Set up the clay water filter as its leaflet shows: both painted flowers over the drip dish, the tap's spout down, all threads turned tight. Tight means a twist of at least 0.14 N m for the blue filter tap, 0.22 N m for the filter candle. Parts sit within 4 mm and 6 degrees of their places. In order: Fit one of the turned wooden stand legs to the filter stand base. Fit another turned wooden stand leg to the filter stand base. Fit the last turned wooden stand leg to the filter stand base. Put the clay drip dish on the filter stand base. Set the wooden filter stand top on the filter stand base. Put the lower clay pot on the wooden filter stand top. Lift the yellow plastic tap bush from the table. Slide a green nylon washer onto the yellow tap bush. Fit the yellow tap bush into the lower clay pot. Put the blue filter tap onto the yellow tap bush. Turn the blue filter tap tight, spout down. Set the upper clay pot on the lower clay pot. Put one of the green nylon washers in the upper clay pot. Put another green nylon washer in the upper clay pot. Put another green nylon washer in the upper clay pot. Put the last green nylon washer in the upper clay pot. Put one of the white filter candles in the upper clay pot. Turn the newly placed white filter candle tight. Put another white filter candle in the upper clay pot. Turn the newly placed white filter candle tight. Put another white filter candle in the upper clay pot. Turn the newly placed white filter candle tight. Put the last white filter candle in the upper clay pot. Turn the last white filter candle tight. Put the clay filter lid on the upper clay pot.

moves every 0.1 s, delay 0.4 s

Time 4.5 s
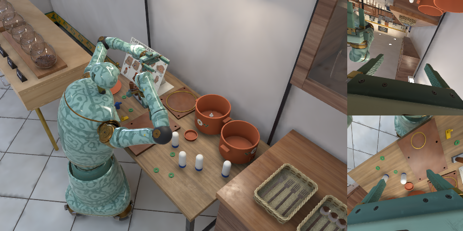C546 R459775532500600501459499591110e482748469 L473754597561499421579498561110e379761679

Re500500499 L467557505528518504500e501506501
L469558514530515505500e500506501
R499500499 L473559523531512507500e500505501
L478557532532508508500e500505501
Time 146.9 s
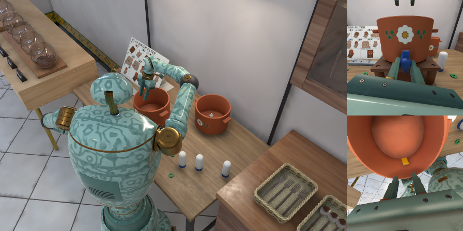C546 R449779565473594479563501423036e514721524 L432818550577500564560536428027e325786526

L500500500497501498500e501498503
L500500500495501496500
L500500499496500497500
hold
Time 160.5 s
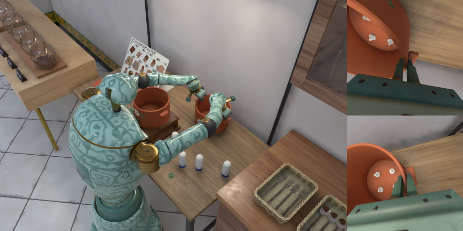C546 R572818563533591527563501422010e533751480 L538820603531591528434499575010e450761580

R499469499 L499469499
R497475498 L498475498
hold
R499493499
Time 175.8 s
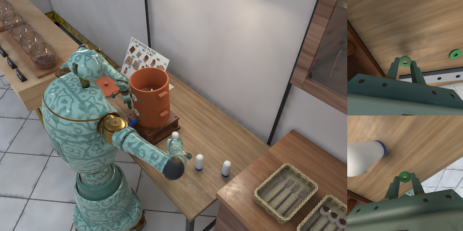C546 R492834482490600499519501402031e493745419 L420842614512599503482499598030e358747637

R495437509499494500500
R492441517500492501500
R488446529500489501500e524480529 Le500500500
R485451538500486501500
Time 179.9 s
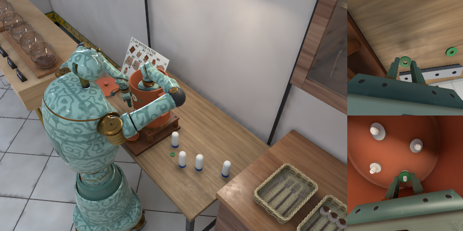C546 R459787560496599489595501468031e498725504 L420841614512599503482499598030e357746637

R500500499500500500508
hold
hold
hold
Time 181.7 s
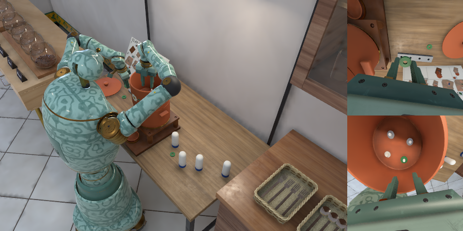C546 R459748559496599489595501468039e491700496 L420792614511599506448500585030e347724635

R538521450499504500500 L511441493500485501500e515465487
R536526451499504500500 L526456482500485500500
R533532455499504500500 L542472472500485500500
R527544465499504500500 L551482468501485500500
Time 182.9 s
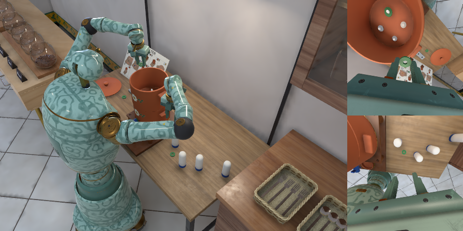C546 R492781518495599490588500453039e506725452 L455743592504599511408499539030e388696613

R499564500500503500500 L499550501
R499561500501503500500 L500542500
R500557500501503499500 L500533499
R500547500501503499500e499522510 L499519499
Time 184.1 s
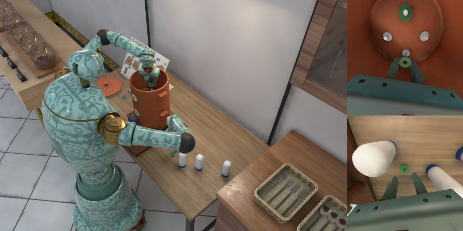C546 R493841519493599491582500443039e508753460 L462775587504599512405501531030e398713617

hold
hold
R500499500
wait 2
R500512500500500500507 L499512500
R500524500 L499523501
R499529500 L499524501
R499525500500500499500 L500519500
R499514500 L499515499
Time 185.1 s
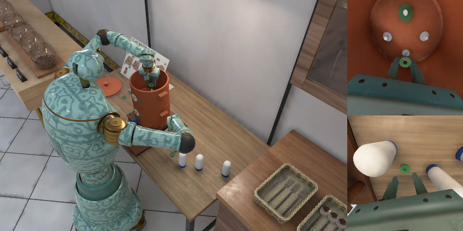C546 R493841519494599491582500443039e508754460 L462776587505599512405501531030e398713617

R500504500 L499513500
L499508500
hold
hold
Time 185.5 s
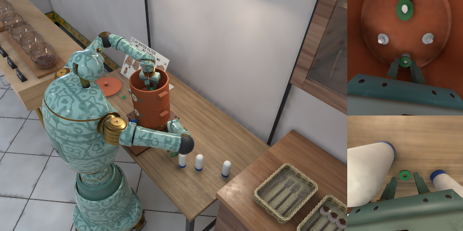C546 R492852519494599491582500443046e507760463 L462785588504599512405500531030e399718618

R499500499500500500480 L500500500500500500510
L500500500499500500509
hold
L499499499
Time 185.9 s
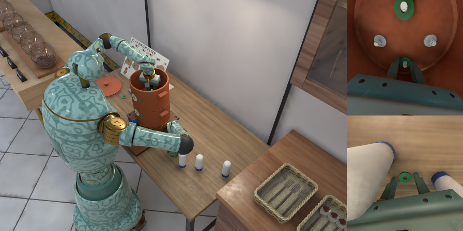C546 R493852519494599491582500443046e507760463 L462788588504599512405500531030e399720619

hold
R500499500500500500492
hold
hold
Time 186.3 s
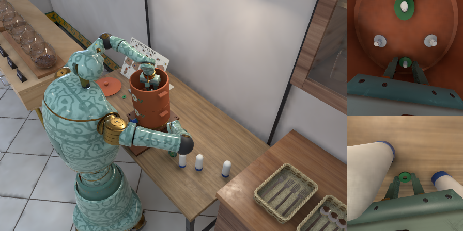C546 R492852519494599491582500443031e507760463 L462788588504599511405501531039e399720619

R500500500500500500504
R500492500 L500491500
R499477500500499500500 L500477500
R499460500500497500500 L500464500
R499448500500495500500 L499457500
R500442500500494500500 L499454500
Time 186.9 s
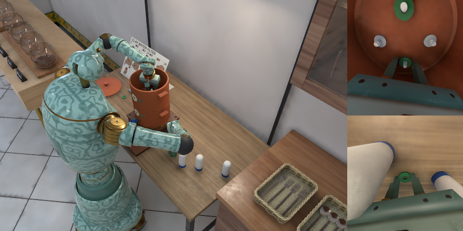C546 R493852519494599491582500443031e507759462 L462788588504599511405501531039e399719619

R500439500500493500500 L499453499
R500438499500493501500 L499452499
R500438499500493501500 L500451500
R499438500500493501500e498466492 L501451508499501499500
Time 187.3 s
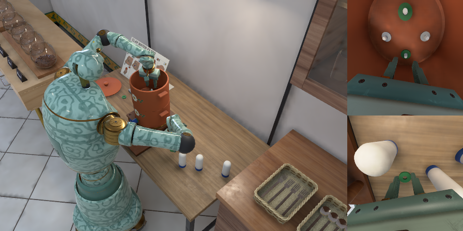C546 R492835519495600492585500447031e508748458 L462773588505599511405501531039e396710617

R499438500500493500500 L502449520498503498500
R500437500499494500500 L499461535496504497500
R500437500499494500500 L496483548495505496500
R499438501500494500500 L491508554495505496500
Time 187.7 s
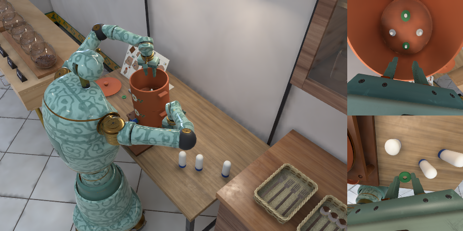C546 R492809518496600492590501456031e508735453 L462752588505599511405501531039e393699612

R499438501500493500500 L486526553496505496500
R499438501499492501500 L480537545498504497500
R499438502499491501500 L476542539500504498500
R495446514500484500500 L473545535501503498500
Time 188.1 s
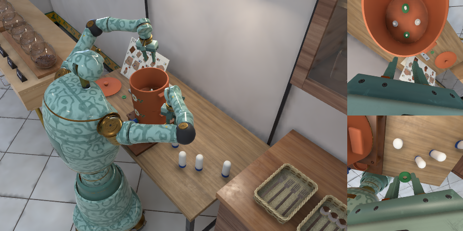C546 R492782518497600492593500464031e506722451 L461740604510599504407508537039e384699618

R489461534501471499500 L471548531501503499500
R484475550501461499500 L469548528501503500500
R482483557501457499500 L468549525502503501500
R482486558501456499500 L467549522502502501500
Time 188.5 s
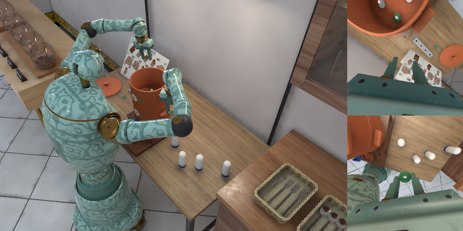C546 R492757519497600492597501477031e502710453 L453756623514599501410512543039e371710629

R482486557501456499500 L466549519503502501500
R481486558501456499500 L465550518503503501500
R481487558500456499500 L464550516503503502500
R483497552499459498500 L465550514502503502500
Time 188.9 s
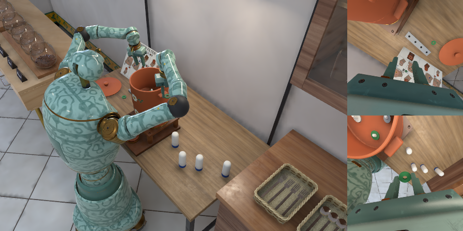C546 R485747540503600492595500532031e498700476 L439777634514599503412511547039e357721635

R487513542499465498500 L465551512503503502500
R492530527499476499500 L466552511503503503500
R497542512500489499500 L468553509503503503500
R500548503 L472553508502503502500
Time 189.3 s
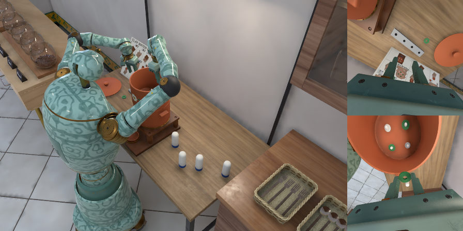C546 R476741563508600495557499582031e487695498 L424799642512599506414507551039e345731636

R501549500 L475552506502502502500
R500544500 L482546504502502501500
R499536499 L489538502
R499525499 L495526500
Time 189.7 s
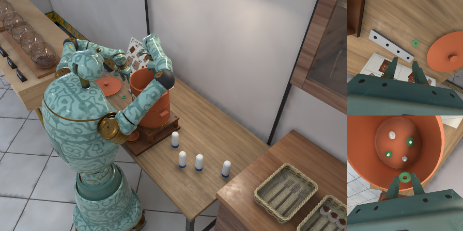C546 R473755573512599496531500595031e488703505 L410821646508599509416502555039e338740636

R500512499 L498512500
hold
hold
hold
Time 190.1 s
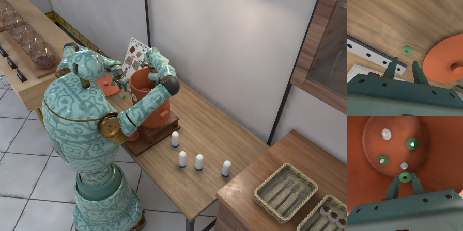C546 R473772573512599496532500595031e492712507 L403840648507599510418500557039e339747636

hold
R500511499 L500511499500500501507
R500522499 L500524499
R500524499 L500529499
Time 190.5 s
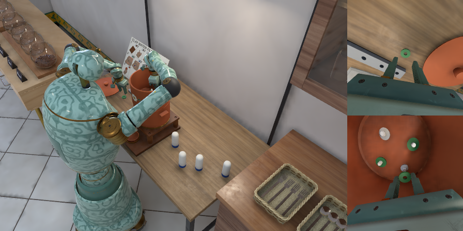C546 R474774573512599497532499595031e492712507 L403842648507599511418500557039e339747636

R500519499 L500524500
R499515499 L499513500
R499513499 L499504499
R500507500
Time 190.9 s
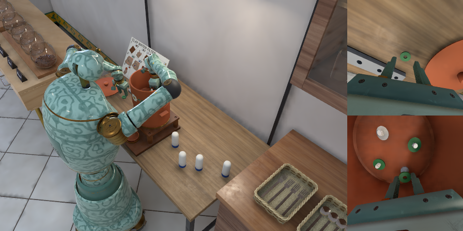C546 R474781573512599497532500595031e493716508 L403850648506599510418499557046e343751636

R500502500
hold
hold
R500500500500500501510 L500499500500500500480
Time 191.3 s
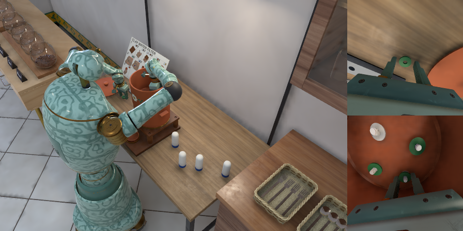C546 R474787573512599497532499595031e494719508 L403854647506599510418499557046e344753636

R500500500500500501508
hold
R499499499 L500500500501500500493
hold
L500500499500500500504
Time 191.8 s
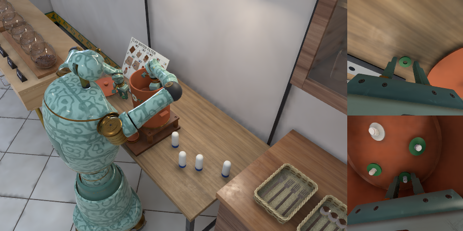C546 R474787573511599497532500595041e494719508 L403853647506599510418499557030e344753636

hold
hold
hold
hold
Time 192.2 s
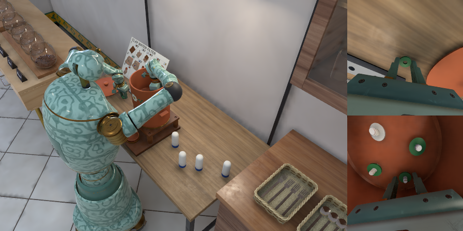C546 R474787573511599497532500595039e494719508 L403854648506599511418499557030e344753636

R500484500 L501484500500499500500e497488501
R500468500 L503467500e492482501
R499457499 L509452499500496499500e491478501
R499455499 L515446498500492499500
R500454500 L522443497500489500500
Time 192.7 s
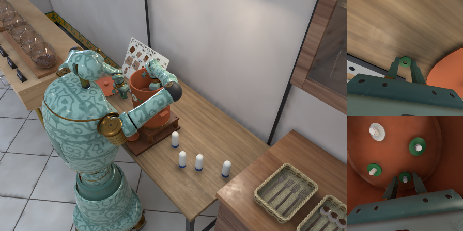C546 R474785573511599497532500595039e494718508 L403852648506599511418499557030e344751636

R500453500 L526443496499488500500
R500451499 L529443494499486499500
R501450497500501501500 L530444493499485499500
R506450491502505507500 L530445491499484499500
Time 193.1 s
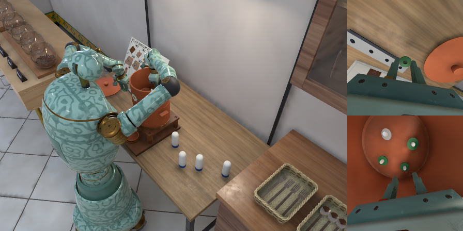C546 R473766573511599497532499595039e490707506 L409830647507599512412500548030e341742636

R513454483504510514500 L531446490500483499500
R522479471506517518500 L532446487500482499500
R528511462506522518500 L531447484499482499500
R529532458504524514500 L530447481499481498500
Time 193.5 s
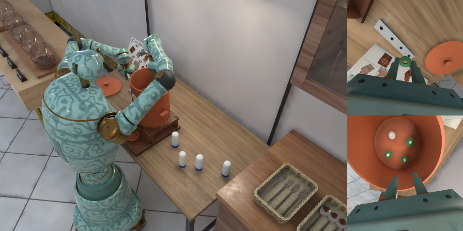C546 R474745571507600498534500594039e486697502 L422806645506599512404503528030e348733637

R525538458502523509500 L528448480499480498500
R521540458500522505500 L526449477498480499500
R519542457499521503500 L524449474498480499500
R518544456498519501500 L523449470499479499500
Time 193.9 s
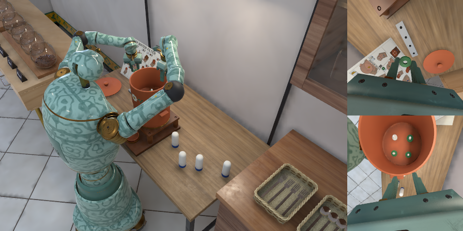C546 R486745557483598508559504580039e499705482 L435784638505599512400505501030e360723635

R517544455497518499500 L521451467498478499500
R515543455496517498500 L517453463498477500500
R514544456495515497500 L514455460498476500500
R513545456494514495500 L510458455498475500500
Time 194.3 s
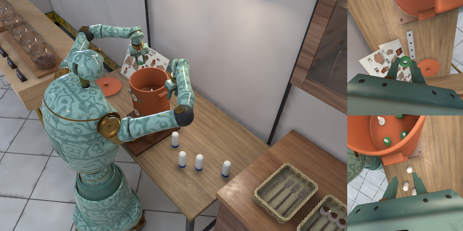C546 R495763540482597513581508558039e506718460 L446762628503599511405506470030e372712630

R512546456494514495500 L506462451498474501500
R510547458494512494500 L500469447499473502500
R508549460494511494500 L494477443499473503500
R506551466495509495500 L488493442499473504500
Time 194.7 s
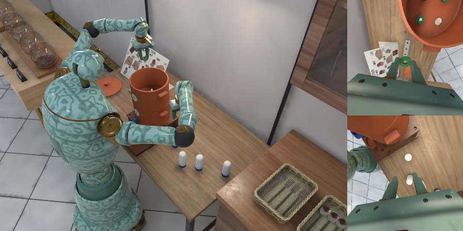C546 R502782521489599510593507537039e505728443 L453743611500600508421505439030e383701620

R505549474496506496500 L484510446500475504500
R503543484497503497500 L486531460500482504500
R502534492498502498500 L490547476499489503500
R500519497 L494553490499495501500
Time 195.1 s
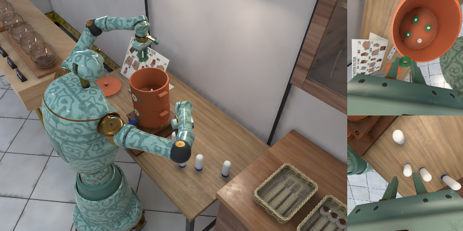C546 R506804505498600504598502521039e501736431 L452733587494600506451502413030e390695611

L497553497
L499549499
R500499500 L500548500
L500542501
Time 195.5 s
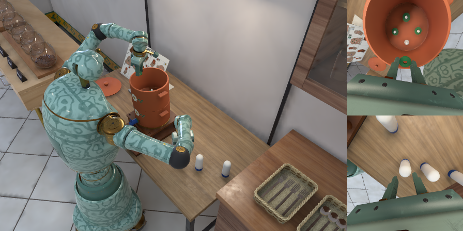C546 R508818500500600500598499517039e501741431 L448750575489599504469500405030e396705615

L499533501
L499518500
L499506499
hold
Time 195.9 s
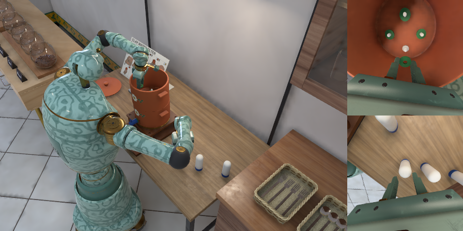C546 R508818500501600500598499517039e501741431 L448771575489599504469500405030e398718619

hold
R499511500500500500523 L500511500500499500500
R499522500e503504506 L499522500
R500527500e504506509 L500525500
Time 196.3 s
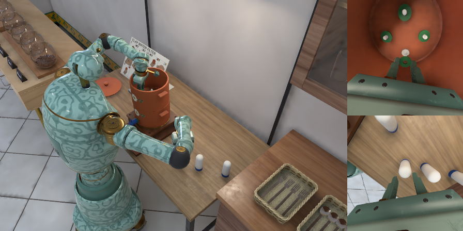C546 R508818500501600500598499518039e501741431 L447775575489599504468500405030e398721620

R500526500 L500519500
R499525499 L499516500
R499521499 L499513500
R499512500
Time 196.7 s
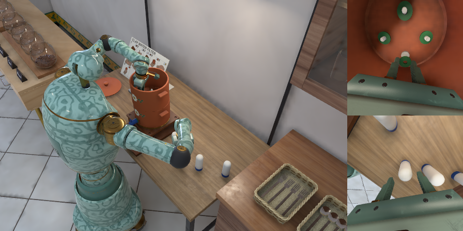C546 R508826500501600500598499518062e502743433 L447782575489599504469500405030e399725620

R500504500 L500502499
R500500500
hold
R500499500500500500476 L499500500500500500510
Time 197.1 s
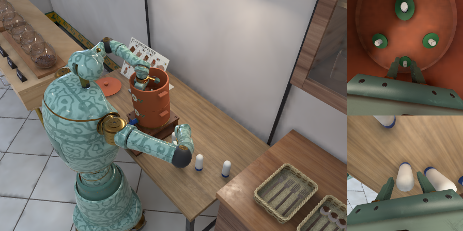C546 R508835500501600500598499518062e503746436 L447788575489599504469500405030e399728621

L499500500500500500509
hold
R499500500500500500495
hold
R499499500500500500494
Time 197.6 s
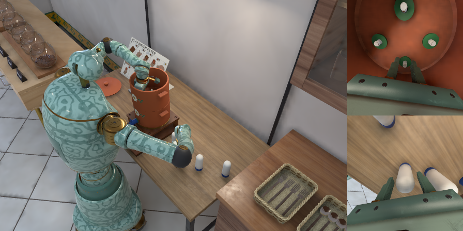C546 R508835500501600500598499518047e503746436 L447788575489599504469500405040e399728621

L500500500
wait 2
R501484501500499499500 L500484500
R503467504500497499500 L500468500
R508454513500493499500 L499458499e496476497
R513449521499488499500 L499456499e496476496
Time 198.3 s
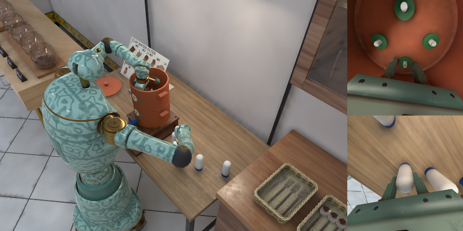C546 R507835500501600500598499517041e503746436 L447788575489599504469500405039e400729621

R516448528498485499500 L500454501
R516449532498483499500e509474527 L499454500
R515449534498482499500 L499452500
R513449535499481498500 L497450502
